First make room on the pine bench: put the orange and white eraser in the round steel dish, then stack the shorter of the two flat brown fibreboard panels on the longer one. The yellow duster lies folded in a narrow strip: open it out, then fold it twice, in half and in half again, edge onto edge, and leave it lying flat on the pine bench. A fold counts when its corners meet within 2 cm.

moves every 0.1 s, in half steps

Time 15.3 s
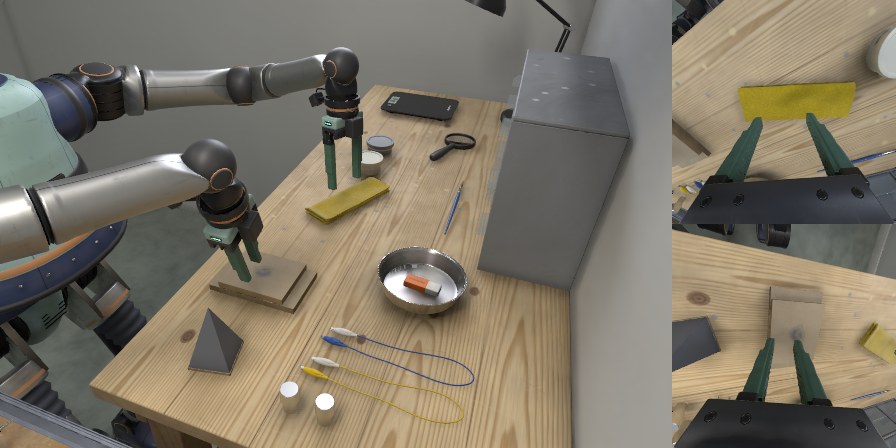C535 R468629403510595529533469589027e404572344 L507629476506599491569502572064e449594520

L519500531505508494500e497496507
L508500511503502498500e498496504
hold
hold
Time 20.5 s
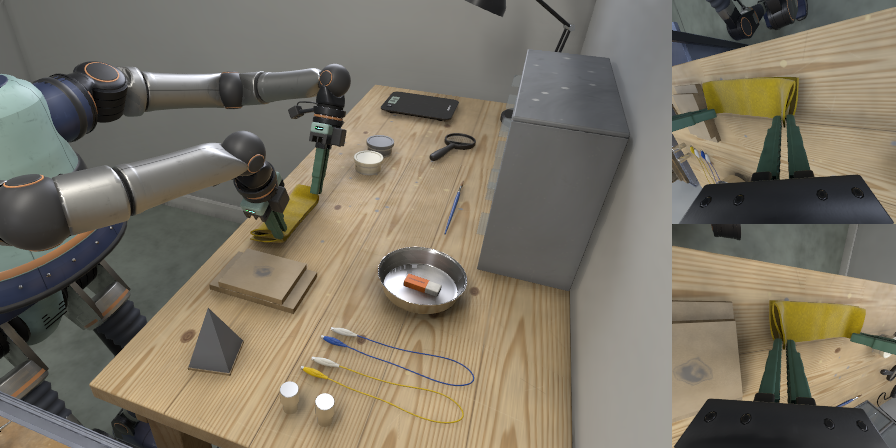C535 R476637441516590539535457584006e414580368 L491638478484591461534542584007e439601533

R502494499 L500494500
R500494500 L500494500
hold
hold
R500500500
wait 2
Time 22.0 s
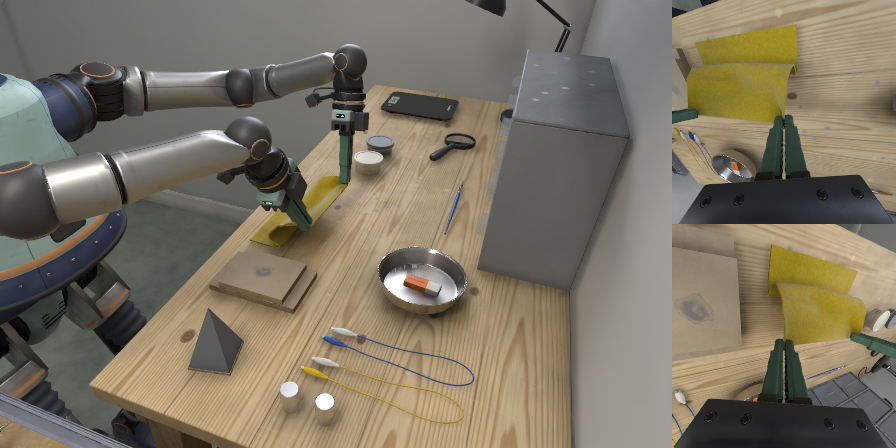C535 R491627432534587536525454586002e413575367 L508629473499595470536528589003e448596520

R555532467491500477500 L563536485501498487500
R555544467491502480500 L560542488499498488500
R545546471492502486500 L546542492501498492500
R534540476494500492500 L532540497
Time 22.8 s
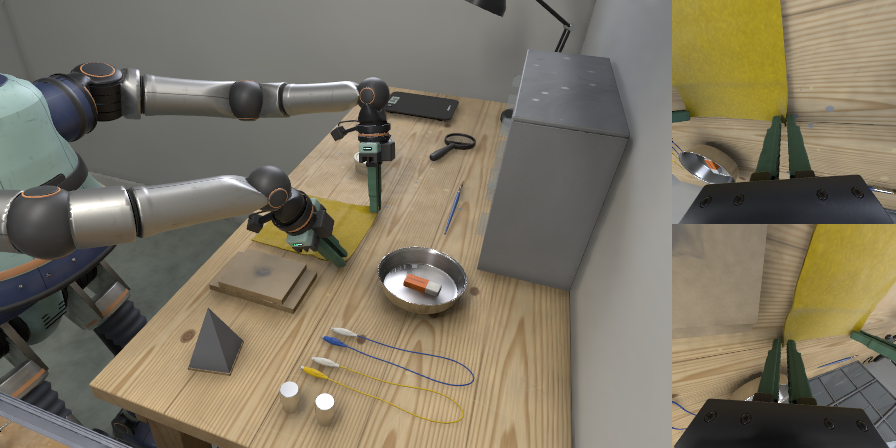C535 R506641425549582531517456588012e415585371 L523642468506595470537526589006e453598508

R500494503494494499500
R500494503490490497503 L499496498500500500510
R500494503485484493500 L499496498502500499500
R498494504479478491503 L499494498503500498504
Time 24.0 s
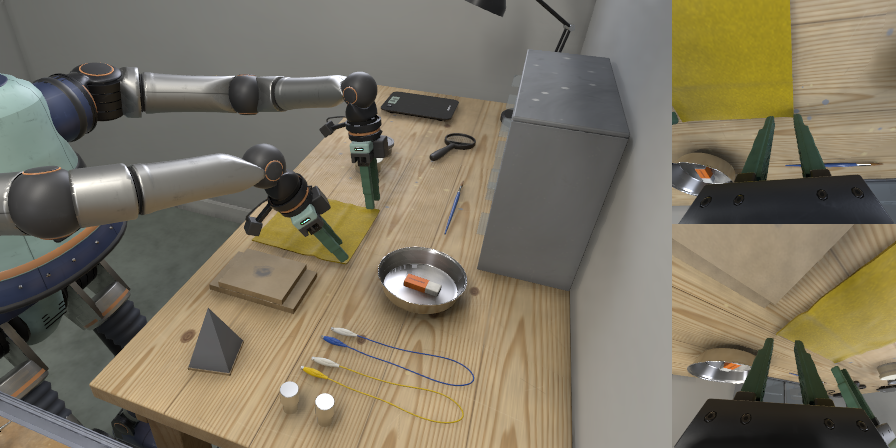C535 R505636426552583520472495596030e415580375 L522637467516598492534502594028e453595509

R500496500489488495500
L499498498502500499503
hold
hold
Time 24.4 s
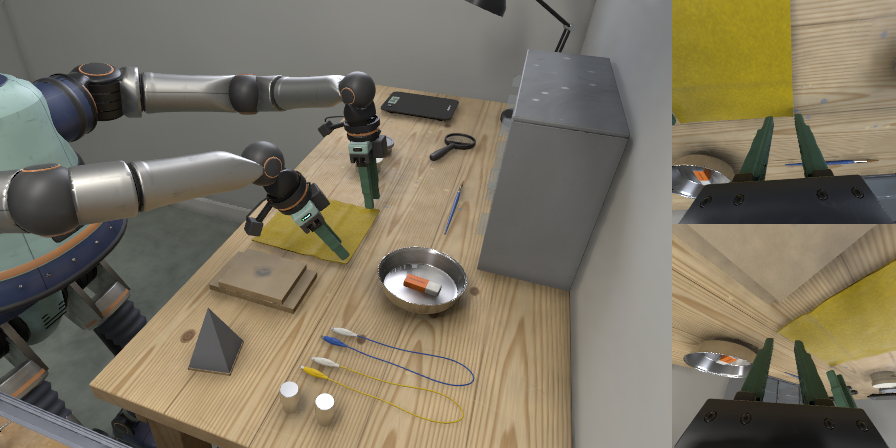C535 R505636427553583519466500594030e415580375 L521636467517598494534500594031e453595509

hold
hold
R504510502502498496500 L504510502
R508518501503496493500 L508520504
R511524502503494490500 L508528504
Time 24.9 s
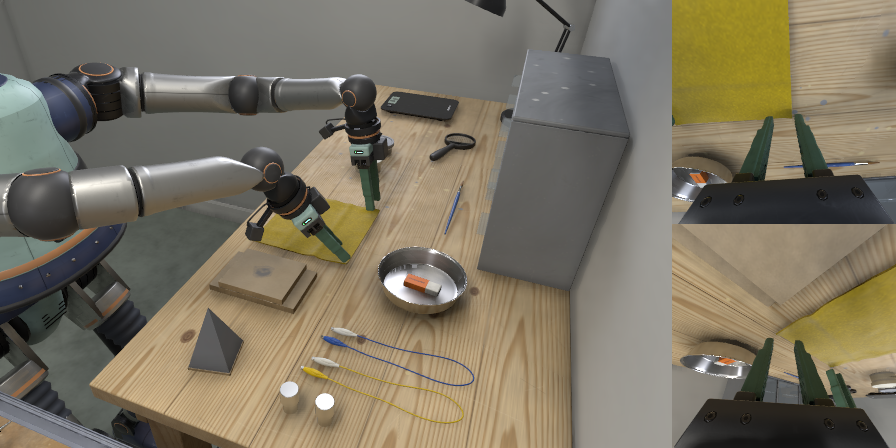C535 R506638427554581520465500594030e415581374 L522639468517598494534500594031e453595508

R511524502503494490500 L507528503
R507524500 L504524502
R503518500502500499494 L503520500500500500494
R500510503500500500500 L499512498
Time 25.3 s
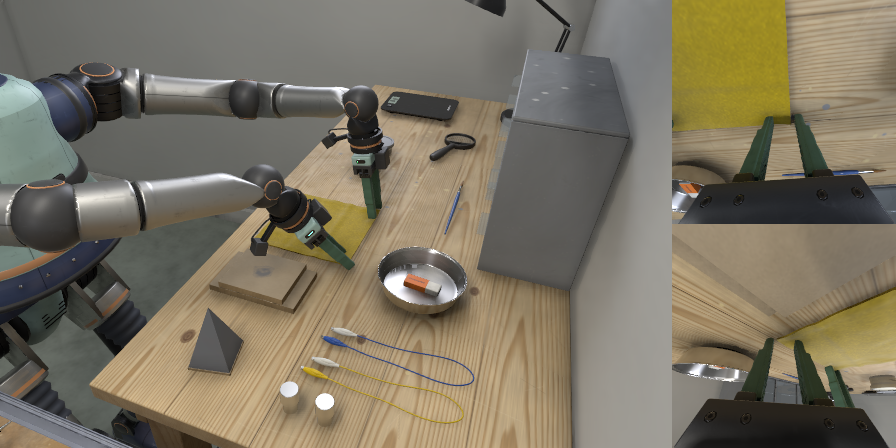C535 R508642427557578524463499593025e415584373 L523643468517598494534500594030e453597508

R498510501498500501490 L498508497501500502486
R498510501 L498508497
R498510501498500501492 L499508498501500502492
R498510501 L499508498
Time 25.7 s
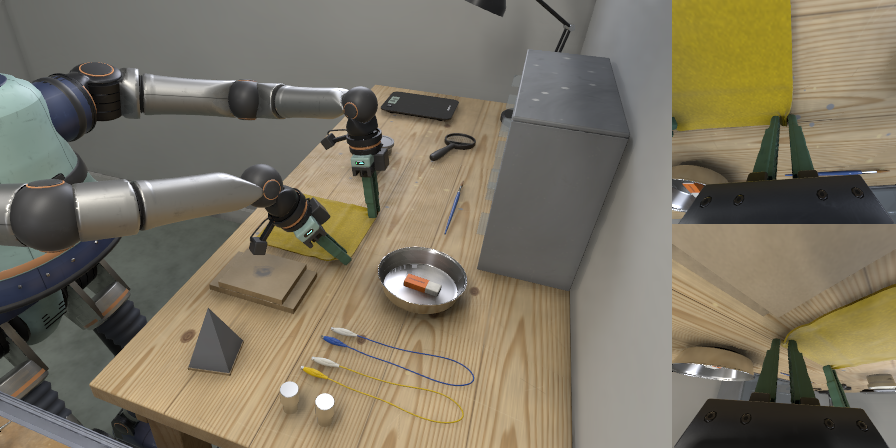C535 R508642428558578524462499593012e415584373 L523643467516598494534500594012e453598507

R499510498 L500508500
R498510501497502502495 L499508498502498499495
R497510502 L498508497
L500508500501500502500
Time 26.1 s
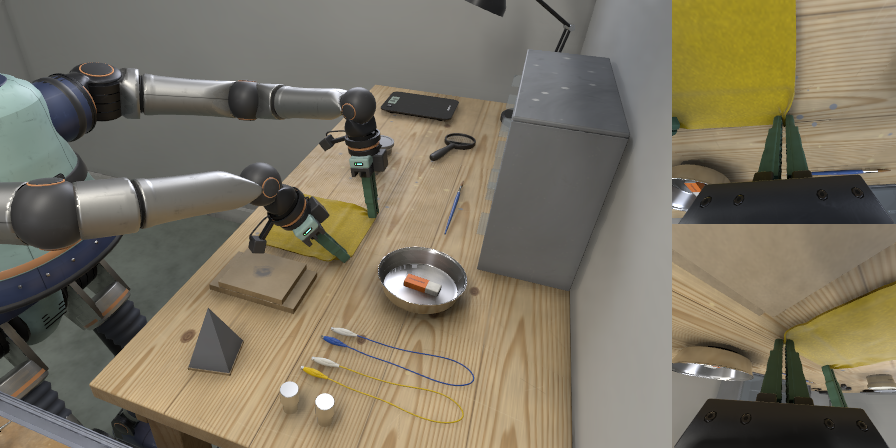C535 R507642429558578523463500593004e415584374 L522643466517598494534500594005e453598507

R498510501500500503500
hold
hold
hold
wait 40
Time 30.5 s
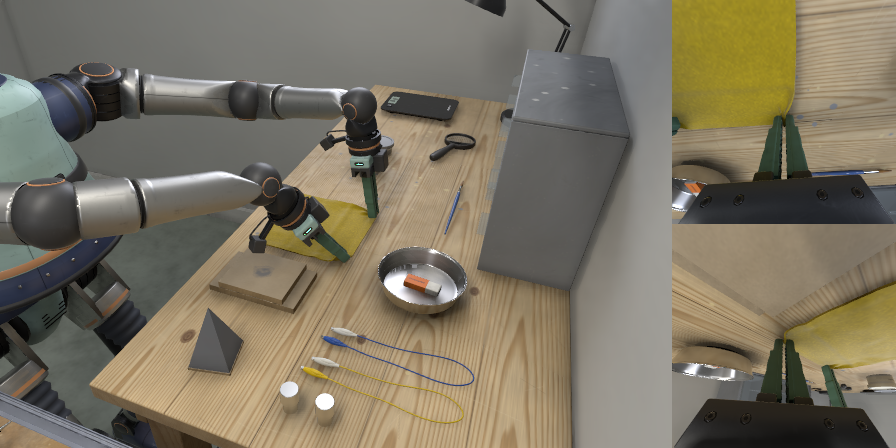C535 R507642429558578523463500593004e415584374 L522643466516598494534500594005e453598507

R490496502 L491492504499500498500
R480480507 L481474508499500496500
R468462510 L470458513497500492500
R457452515 L458448517496500491500
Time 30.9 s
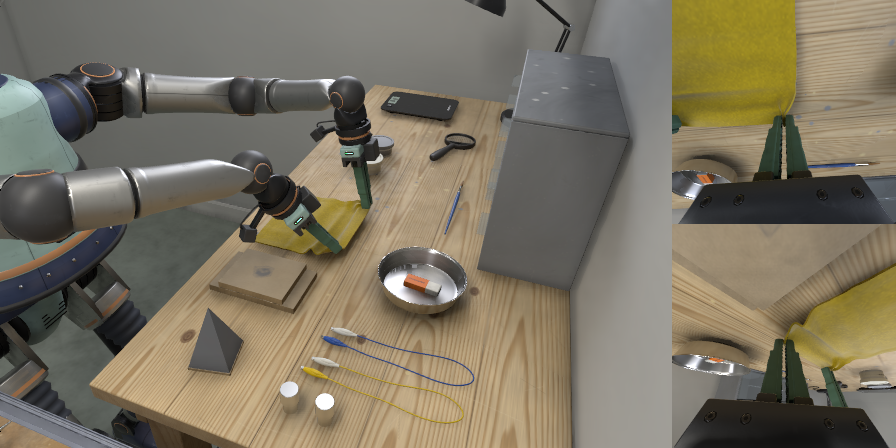C535 R503638431557579523463500593004e414580371 L519638467520598493534500594005e451597513

R438454524 L440452525494500485500
R423460530e483436480 L425458533489500478500e444494605
R416476530e482442481 L416474534488500476500
R421494526500500503500e486458490 L417492529489500478500
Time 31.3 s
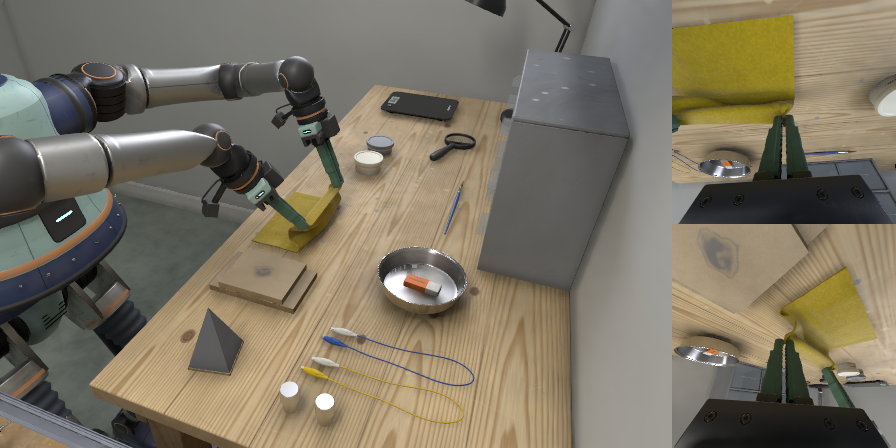C535 R486629437558578523463500593004e411567366 L502630474537592486534500594005e440596534

R438506516 L435504519491500484500
R455508512 L452508514495500489500
R477506506 L474506508
hold
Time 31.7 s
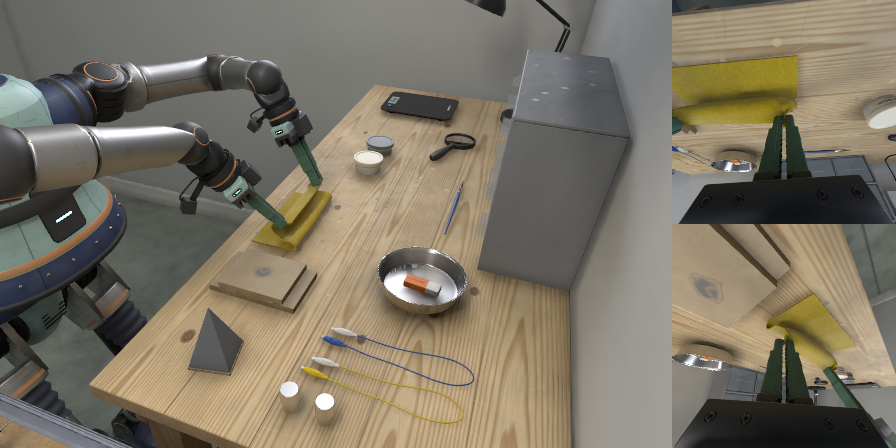C535 R478630439557579523463500593004e409563365 L493631477544588483534501594005e429595545

hold
R500500500
L500500500
hold
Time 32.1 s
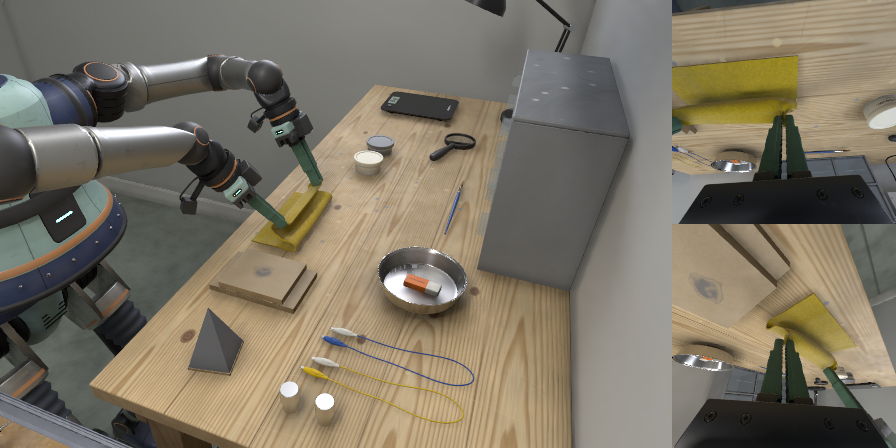C535 R478630439557579523463500593004e409563366 L493631476544588483534501594005e429595545

hold
hold
R494506502 L497506502497500492500
R488514504 L492512503492500486500
R483520507 L486518505492500481500
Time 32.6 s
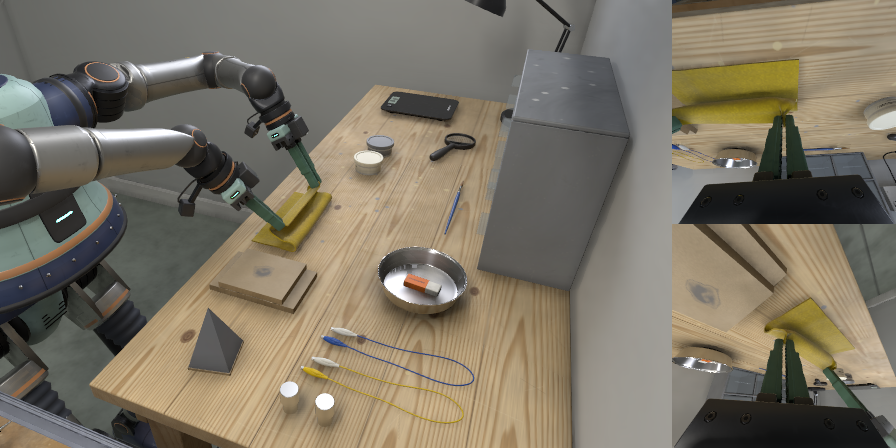C535 R477632440557579523463500593004e409563366 L492632477548586481534501594005e426594548

R480526507 L483524504491500480500
R482524505 L483524504492500481500
R486518505 L485518503494500487500
L491510501497502492500
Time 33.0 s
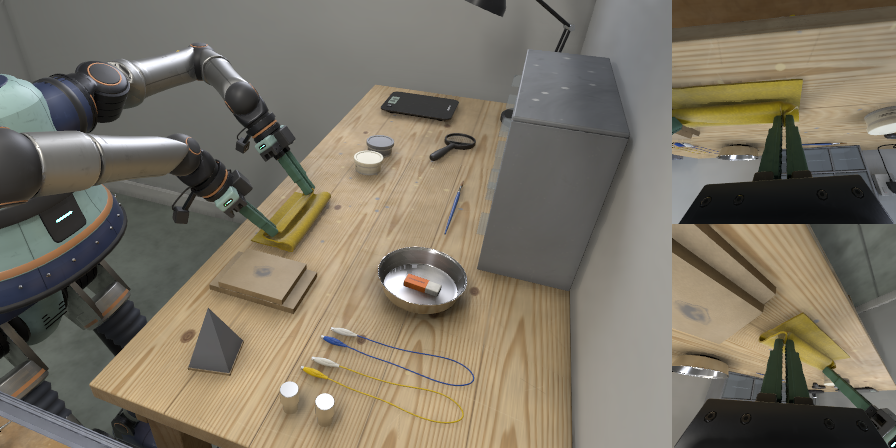C535 R473636441557578523463500593004e410564366 L489637478560577477534502594004e418591553

R498504501
L500500500500500500500
hold
R500500500500500500510 L500500500500500500510
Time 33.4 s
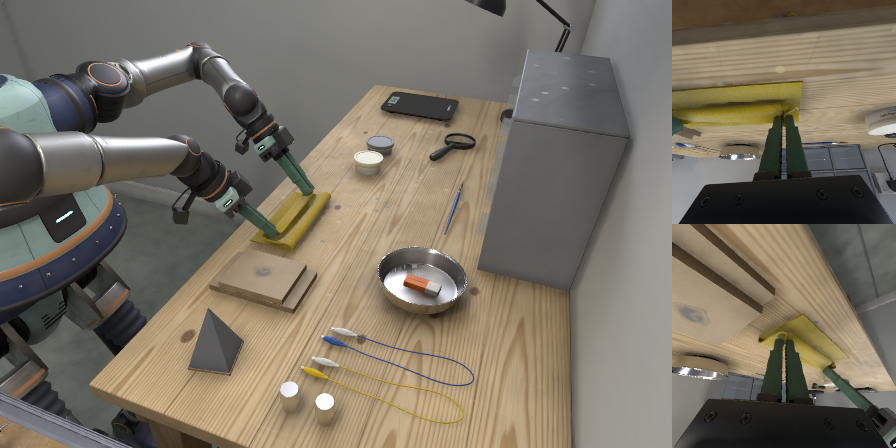C535 R473637441557579523463500593006e410564366 L489637478560577477534502594004e417590554

R500500500500500500509 L500500500500500500509
hold
hold
hold
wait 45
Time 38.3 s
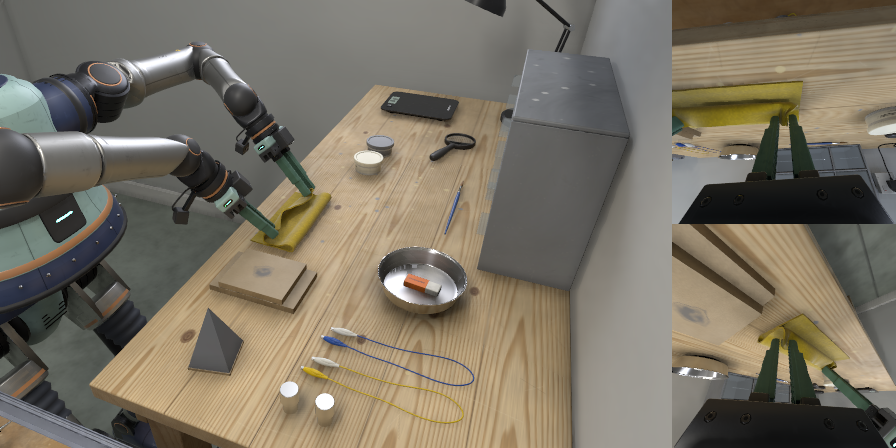C535 R473637441557579523463500593013e410564366 L489637478560577477534502594014e417590554

R497498500500500500510 L498498501500500500509
R486494500 L491494509
R474486501500500500511 L483488517500500500508
R466468500 L477474523
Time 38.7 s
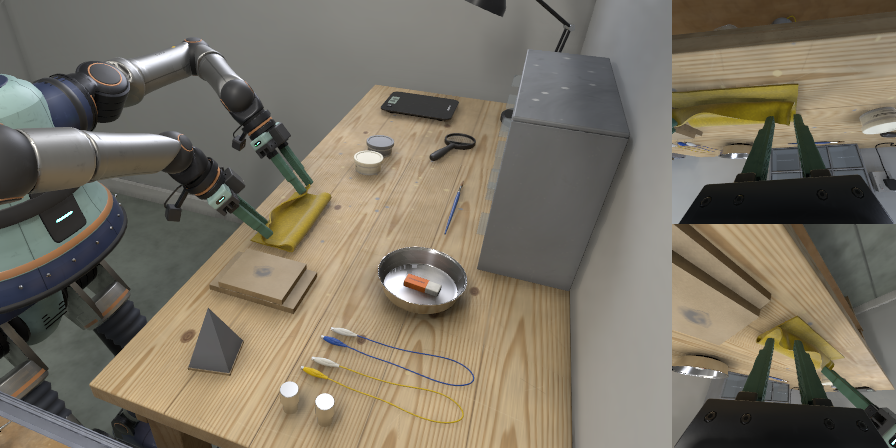C535 R469634441557579523463500593028e409563365 L486635480560577477534502594028e414588555

R461454493 L478464525501500502503
R457446477 L489468520502500510500
R453444457 L501478512502502520500
R452448438500502503500 L507492503502504528500
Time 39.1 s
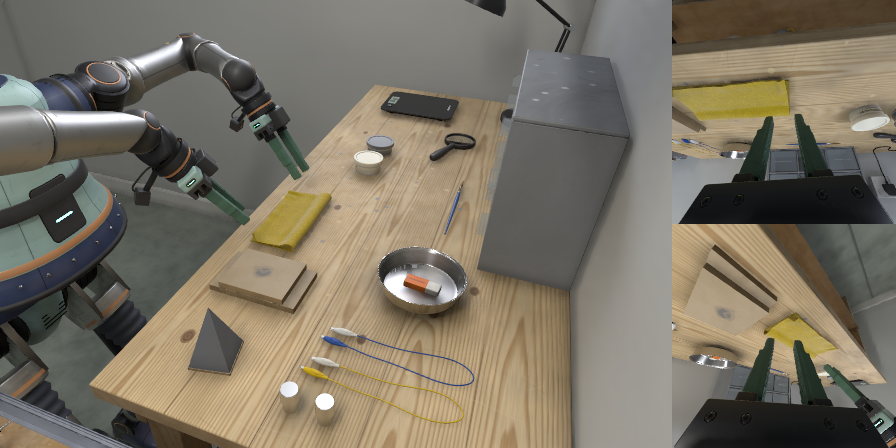C535 R460623435558578523463500593028e403554358 L485629484552582477535504594031e411586556

R447452425499506506503 L509498499505504531503
R446466416498512511500e443470433 L510502498506504533500
R447478410497518517500e443476440 L513506498504504534500
R447486407497522520500e444486441 L515506497503504532500
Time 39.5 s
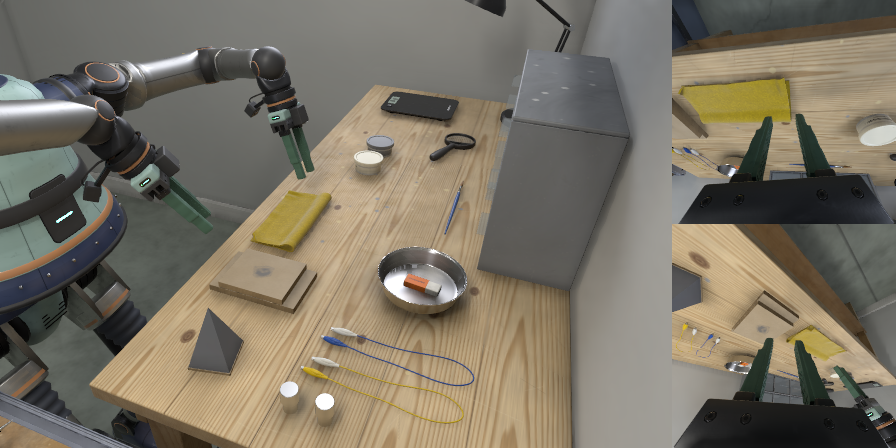C535 R448616416553583516473498596031e391548343 L487630483528593477537511592034e423592550

R449488406498522521500e444492441 L514506495503504532500
R449488406498522521500e441496444 L512506496505504531500
R446488406497522520500e438502446 L510506498504504527503
R445488404497522520500e434506448 L506504498503502515500
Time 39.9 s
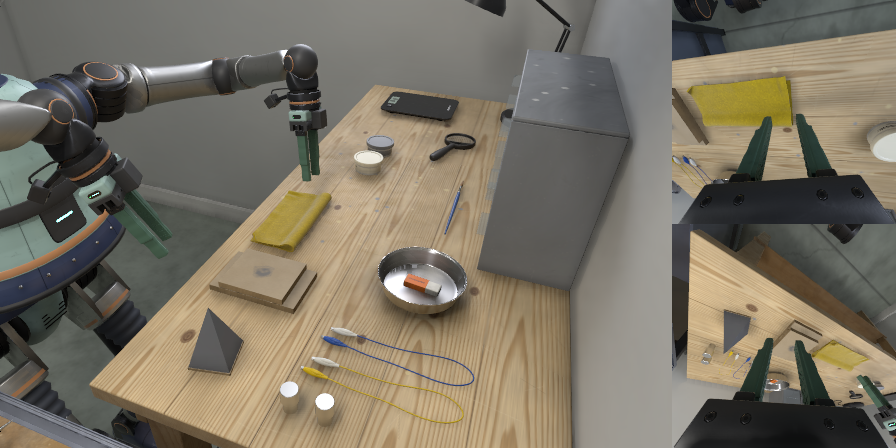C535 R437613395543590507489497599031e378547330 L489631482507597478537518591037e434596541

R447488407497522520500e436508454
R447488407495522521500e437512459
R450488408497522520500e438516463
R459490424497518517500 L500498500500500500500
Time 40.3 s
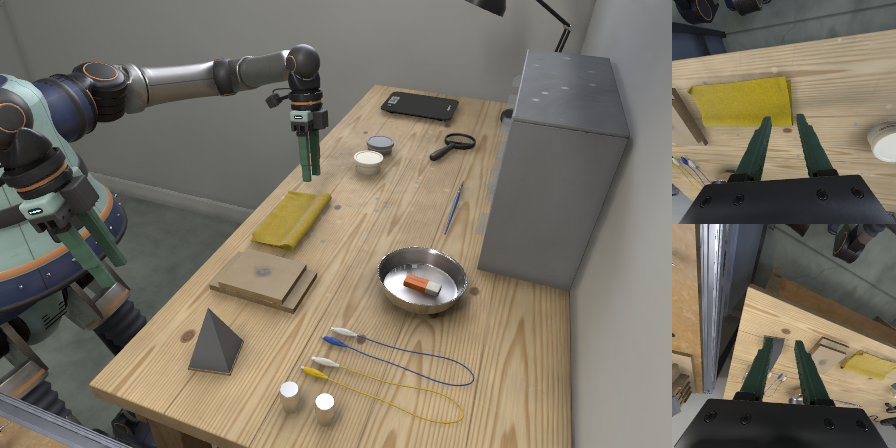C535 R426610375531595500506499600031e364550321 L489631482506598479537517591037e435596540

R468494444498512514500
R484498470499508508500
R495500489
hold
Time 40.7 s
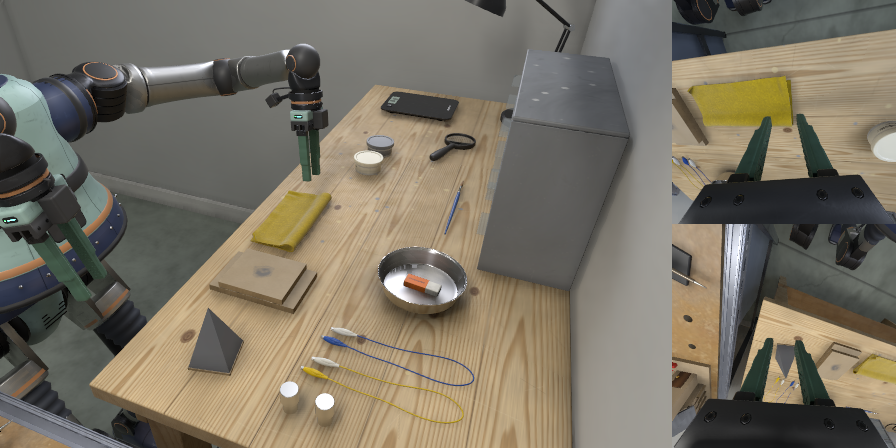C535 R423609370526597498510500599031e359552318 L489630482506598479537517591037e435596540

hold
L497518500500498500500
L493538500500496500500
L491546501500496500500
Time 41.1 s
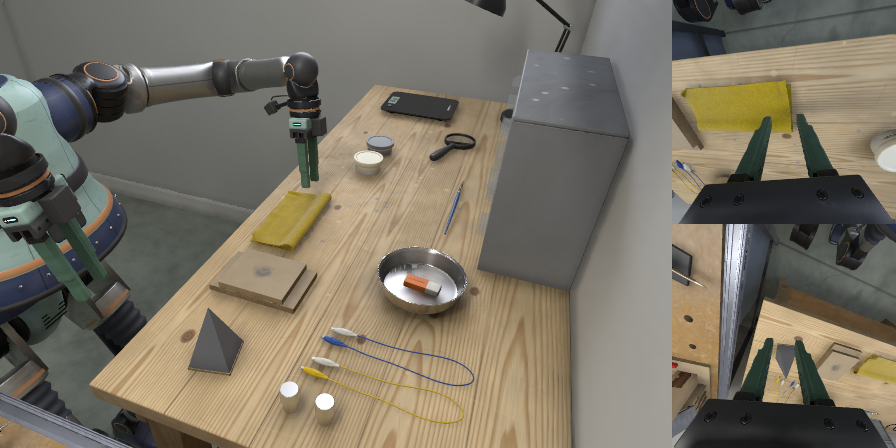C535 R423609370526597497510500599031e359552318 L488635482507598479535517592037e434597541

L493542500500496500500
L496540498
L499532498500500500492
L499518498
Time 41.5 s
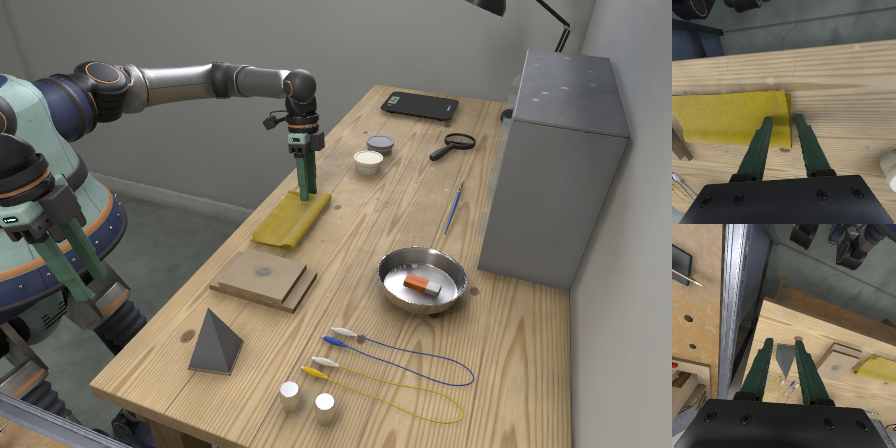C535 R423609370526597497510500599031e359552318 L487643482507598480534517593034e432598542

L498506497499500498488
L496504491
L497502492498500501490
L496504491500500503490
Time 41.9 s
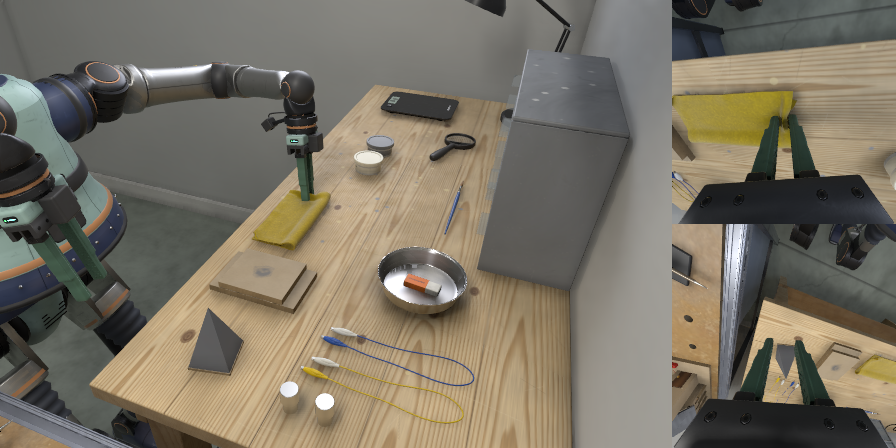C535 R423609370526597497510500599031e359552318 L487643481507597479534518592013e432599542

L498504494501500502493
L498504494500500500493
L498504494
L495504493
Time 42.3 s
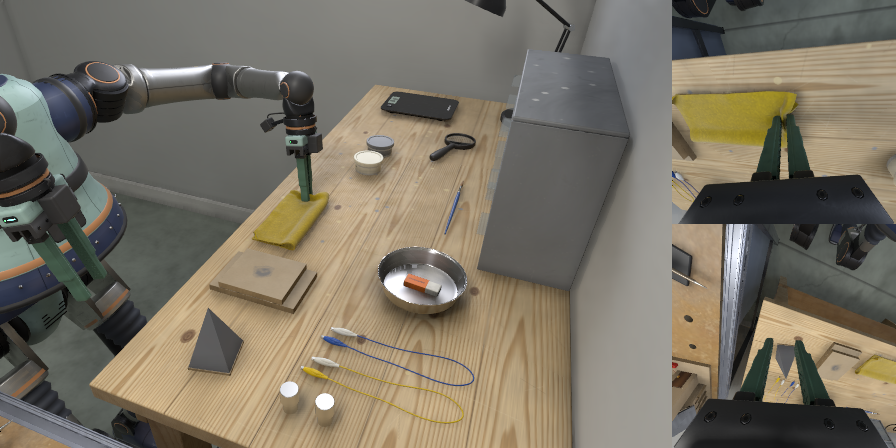C535 R423609370526597497510500599031e359552318 L486643480508597479533518593007e432599542

L495504493
hold
L499504498
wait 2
L496490491506500498500
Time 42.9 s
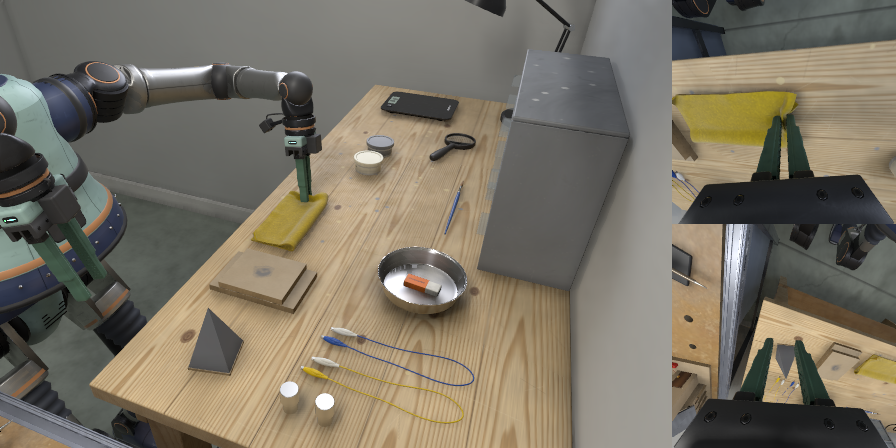C535 R423609370526597497510500599031e359552318 L486643479508597479533517593007e432599542

L493476483514500495500
L492464474520500493500
L489458471524500493500
L488460465528500490500e545484446
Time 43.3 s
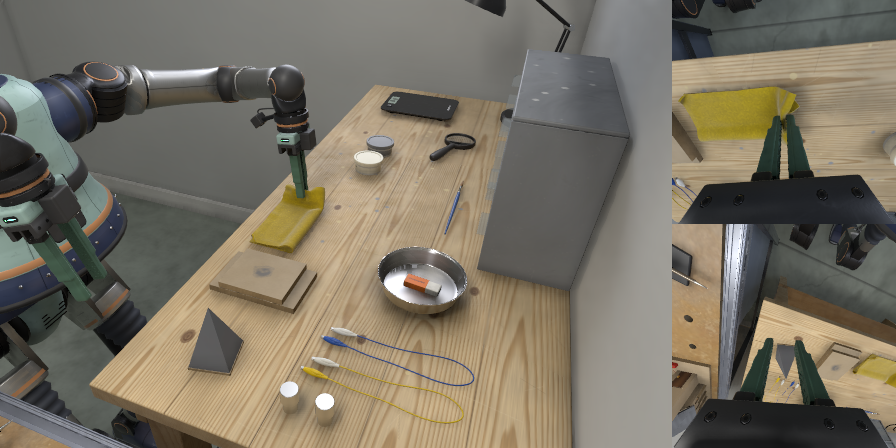C535 R423609370526597497510500599031e359552318 L484636474512599492534503594007e439599535

L486462459529500489500e546476441
L483466455531500488500e546466433
R500500500 L483472455532500487500e544458427
L483480455532500487500e539454426
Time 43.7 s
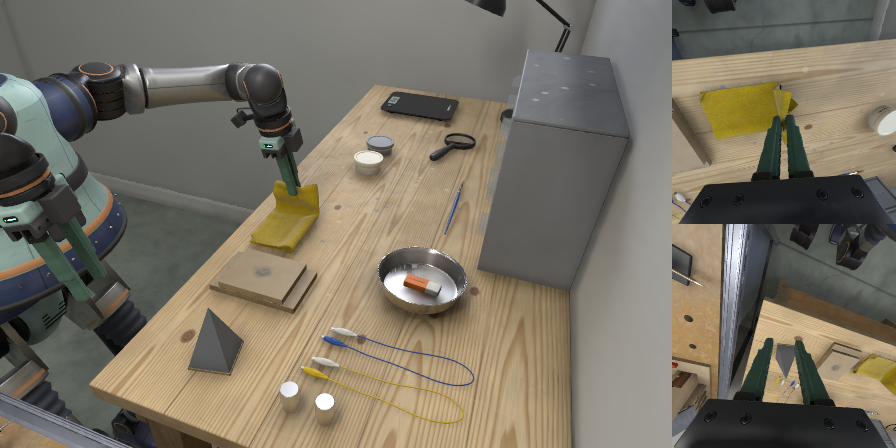C535 R423609370526597497510500599031e359552318 L481629465521597515533479592007e448592521

Re500498500 L481486452532500490500e533448421
L480498451532500490500e526442416
L477512450532500490500e520448413
L478522452528500490500e513462410
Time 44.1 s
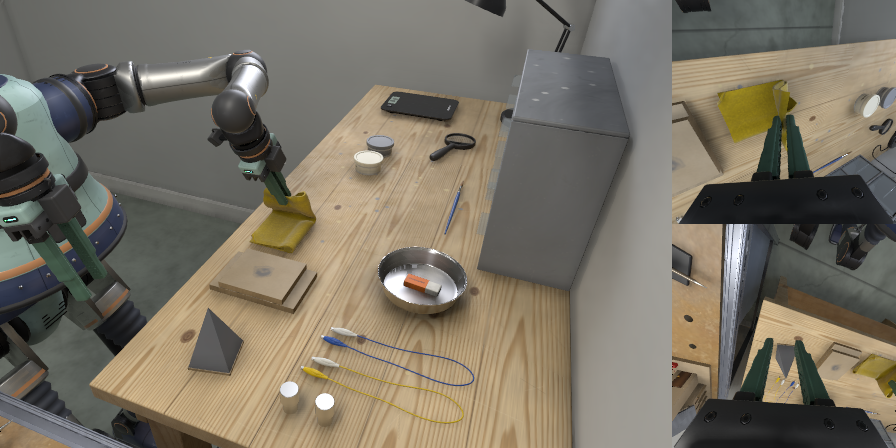C535 R423609370526597497510500599031e359552318 L477628456527589535531457585007e454580503

L479528453523500491500e508480414
L481534459517502493500e503490427
L484536463512502496500e498488435
L487530468508500497500e495486445
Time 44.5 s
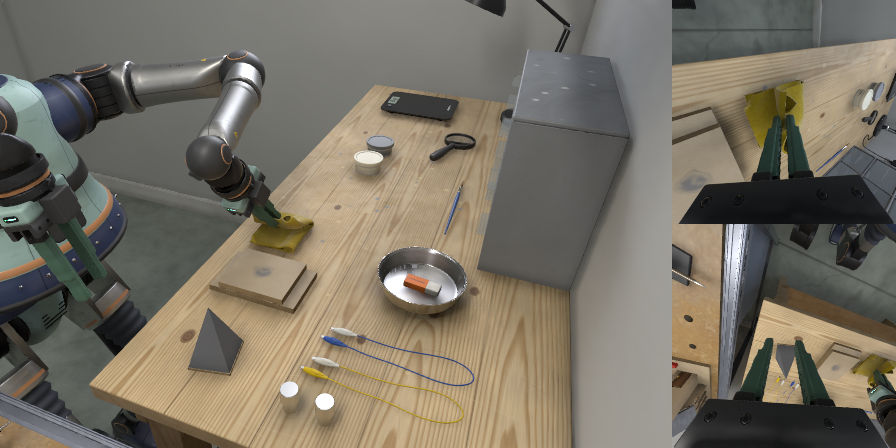C535 R423609370526597497510500599031e359552318 L473634446533581549528442576007e455577486

L490522472506500498505e494486453
L494512485504500499500e495488472
L497506492502500499509e496488488
L497502495498500501500e497486495
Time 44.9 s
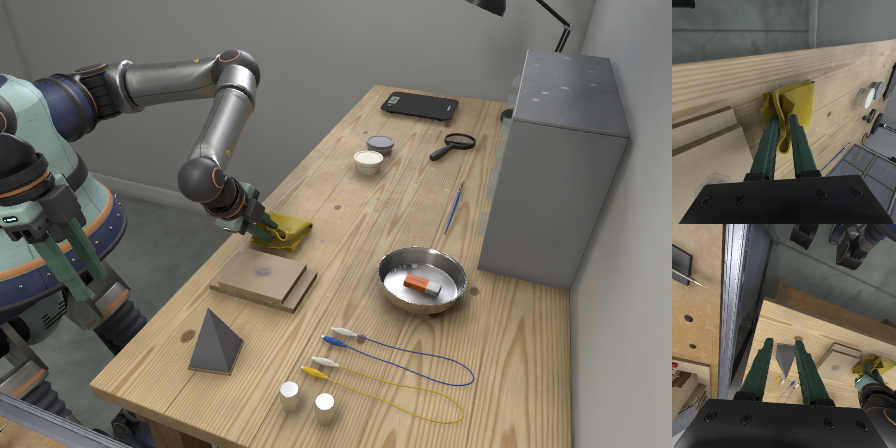C535 R423609370526597497510500599031e359552318 L472638441534578553526438574020e454574479

L496496491498500501504e495484493
L492490479494500502500e492476486
L489482466491500504506e490468485
L493472469485500506500e488458501
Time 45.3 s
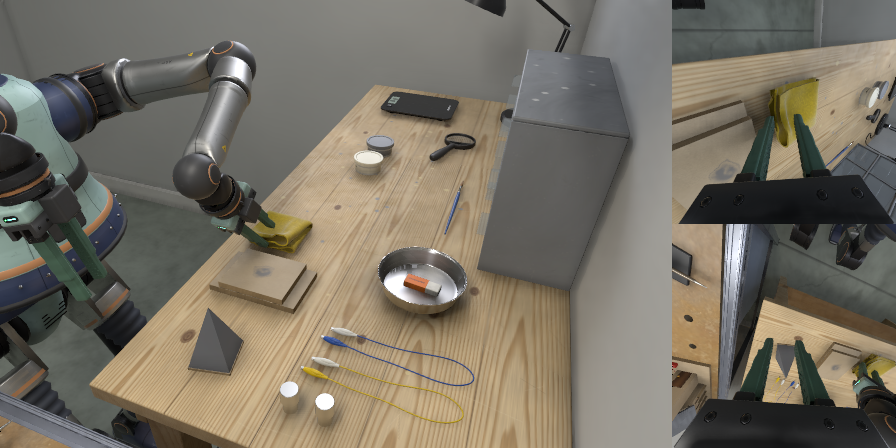C535 R423609370526597497510500599031e359552318 L470636437533580550527442576030e453569476

L499466478477500509507e491458526
L508464494471500511500e497468556
L515466504468500513506
L523474516465500512500
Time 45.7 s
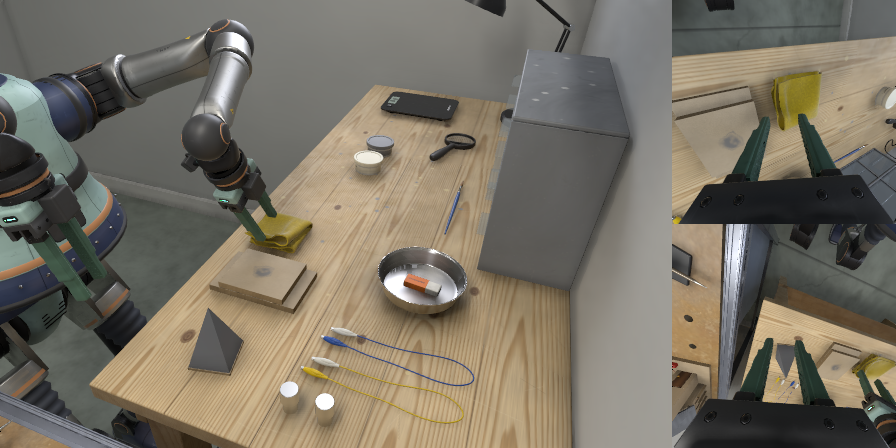C535 R423609370526597497510500599031e359552318 L472628435526591532531461587043e452562486

L530486523466500511505
L537496528468500513500
L539504534466500514504
L536506534469500512500
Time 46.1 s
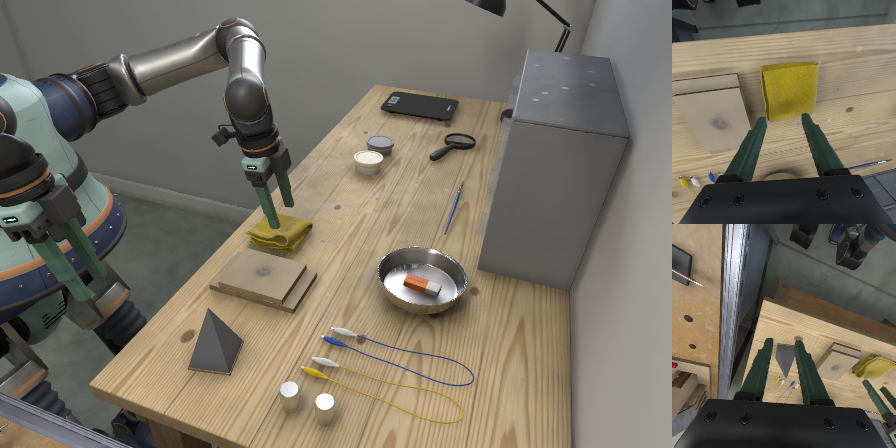C535 R423609370526597498510500599031e359552318 L479627441517598507534487593052e451566506

L530504525474500508500
L518502515
hold
L500500500500500500500
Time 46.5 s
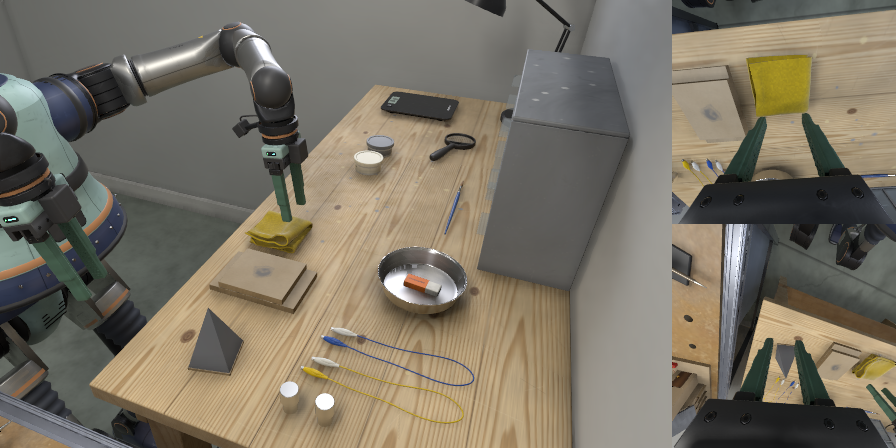C535 R423609370526597497510500599031e359552318 L483628444513599495534500594052e449570514

hold
L500502500
L499516496501504504500
L500534493502508506500
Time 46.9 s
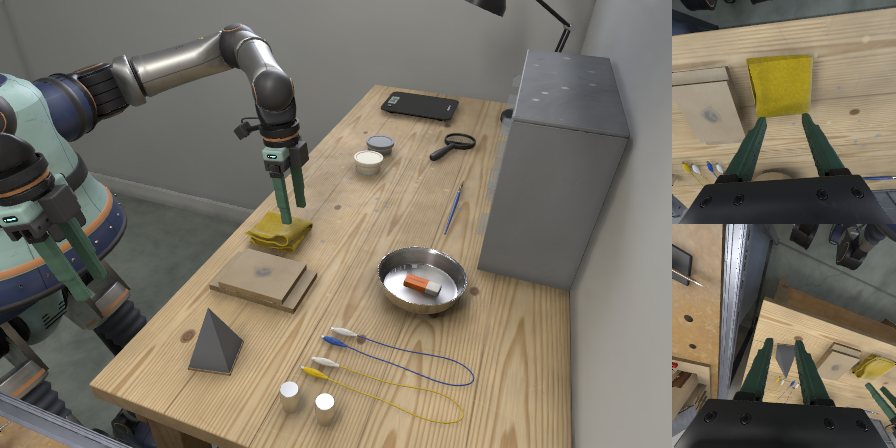C535 R423609370526597497510500599031e359552318 L483630444511599495536500593052e450571513

L501546494503508505500
L500548497e504512495
L500544500
L500536500
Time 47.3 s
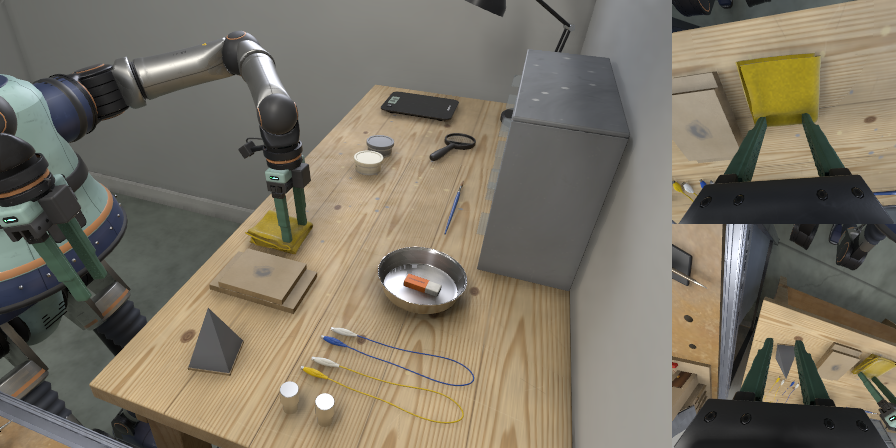C535 R423609370526597497510500599031e359552318 L483639443510599496539499592052e451574512

L500522500
L498510501
hold
hold
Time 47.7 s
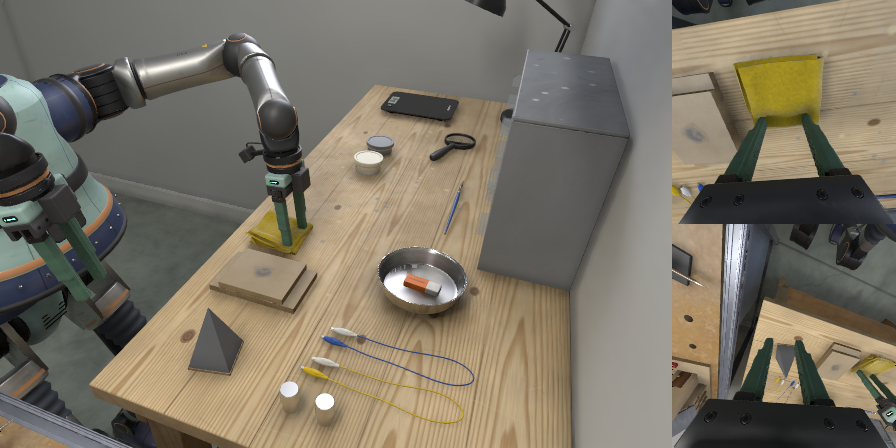C535 R423609370526597497510500599031e359552318 L483641443510599496538500592052e451575512

L498490501
L498474501
L489458505500500503500
L477450509500500503500
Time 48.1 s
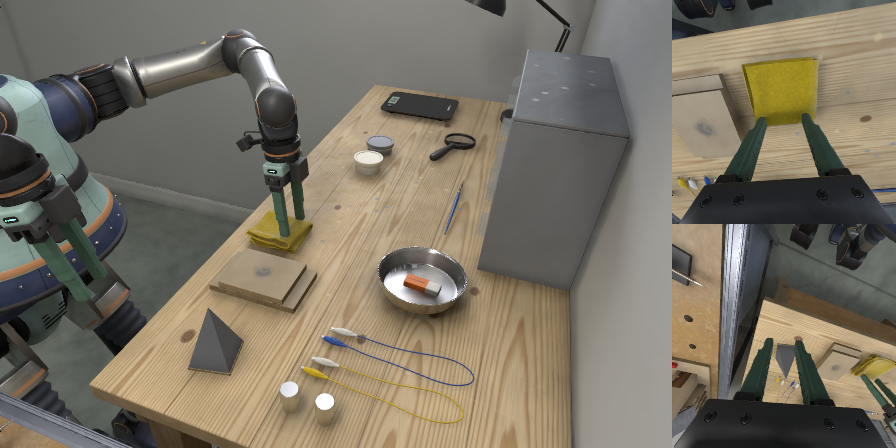C535 R423609370526597497510500599031e359552318 L481634444509600496538500592052e451573513

L453466516503500505500
L433492523503500508500e487488526
L433508523503500508500
R500500500 L447518518503500508500
